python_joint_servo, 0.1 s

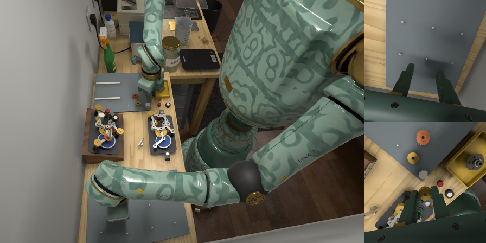R joints 69 31 -107 100 84 -78 -40, 376 -130 87, 1 1 -100, -64 -77 -1, 24. L joints 37 16 -23 66 64 -116 48, 516 260 99, 0 0 -100, 8 100 0, 40. Torso joints 462. Base. Camera 449 394 731, -22 -50 -84, -97 23 12
right.servo_j([1.205, 0.539, -1.867, 1.737, 1.472, -1.359, -0.705])
right.gripper.move(0.024)
left.servo_j([0.652, 0.276, -0.404, 1.159, 1.120, -2.028, 0.842])
left.gripper.move(0.040)
torso.move(0.462)
base.move(0.000, 0.000, 0.000)

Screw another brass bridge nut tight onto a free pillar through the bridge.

right.servo_j([1.229, 0.445, -1.885, 1.760, 1.494, -1.396, -1.082])
right.gripper.move(0.013)
left.servo_j([0.652, 0.277, -0.403, 1.162, 1.122, -2.032, 0.844])
